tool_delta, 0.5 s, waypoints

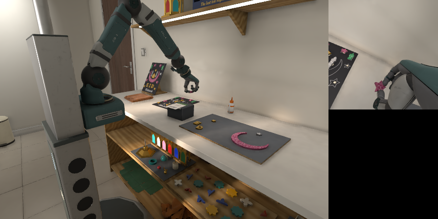R 166 255 1076, -4 99 14, 93 -1 37, 5, tips 18 32 107, 18 60 108, 7 44 67. Base. Camera 379, -1 32 95, 100 2 0

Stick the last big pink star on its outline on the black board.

R593499593502509493495t500504498i501496498m500501498 B500500500
